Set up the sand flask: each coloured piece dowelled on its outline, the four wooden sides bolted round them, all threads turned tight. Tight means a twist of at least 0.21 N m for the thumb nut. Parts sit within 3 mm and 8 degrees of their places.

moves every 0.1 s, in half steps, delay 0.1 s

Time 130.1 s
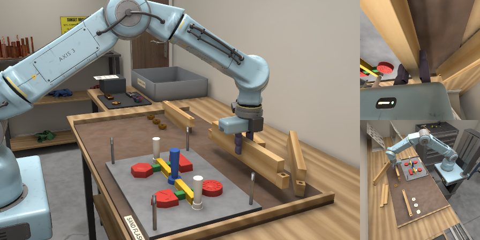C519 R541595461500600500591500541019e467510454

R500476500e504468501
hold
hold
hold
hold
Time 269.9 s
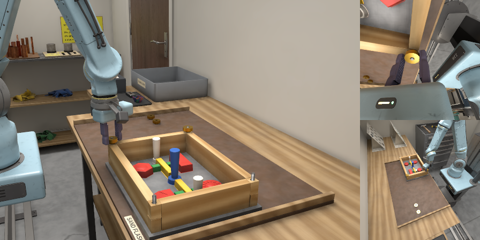C519 R450591463500600500434500425029e415468446

hold
R498500498500500500500
R497500497500502500500
R498500500500514500500
R496502501500530500500
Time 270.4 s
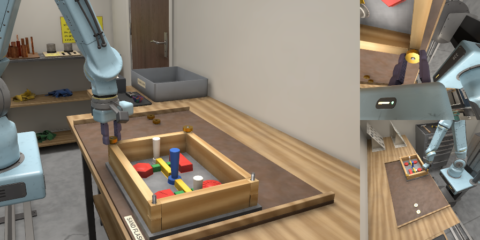C519 R450591463500600500433500426027e415468446

R495502505500554500500
R494502507500580500500
R496502511500600500500
R497500514502614500500
R499500514502616500500
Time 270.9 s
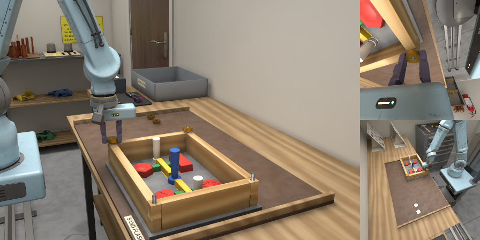C519 R449591465500600500401500486027e414467452

R503500513502618500500
R506500511502618500500
R508500510500616500500
R510500508500618500500
R513500505502616500500
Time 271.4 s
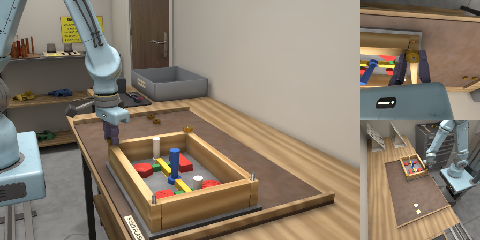C519 R450592468500600500444500583027e414467462

R514500501502616500500
R515500499502618500500
R513500495502616500500
R510500490502616500500
R505500487504618501500
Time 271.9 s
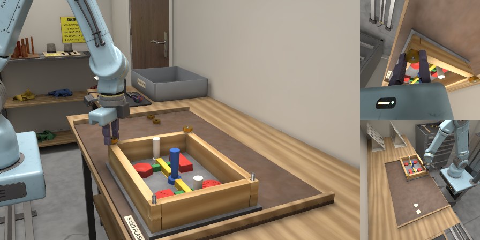C519 R454592468501600499550500587027e415468471

R501500484504618501500
R497500483502618502500
R493500484502616502500
R491500486502618502500
R488500487502618502500
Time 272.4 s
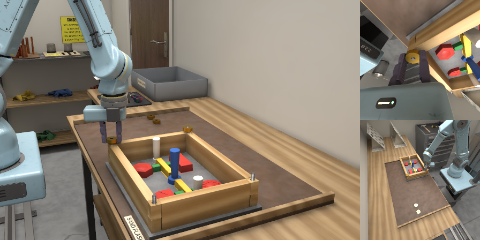C519 R456592465501600500600499495027e415469478

R488502487501620504500
R488502487503614505500
R491502494502572502500
hold
hold
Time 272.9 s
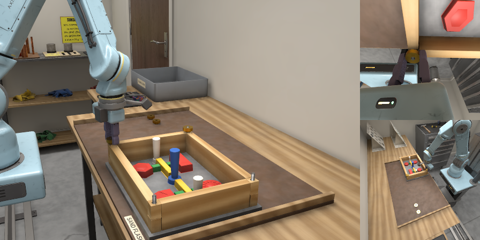C519 R454591463501600500561500421027e416472487

hold
R498502498500502500510
R498502498500502500508
hold
hold
